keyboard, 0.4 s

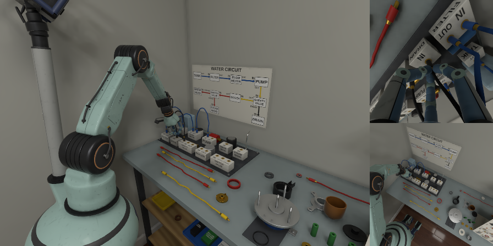R -79 507 1098, 21 94 28, 52 -35 78, 2, tips 0 -7 143, 9 7 147, -8 3 146. Base. Camera 590, -2 38 93, 100 5 0

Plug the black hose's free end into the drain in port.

> r3 w1 z21 thumb 0 -26 10 index 35 19 18 middle -34 19 18
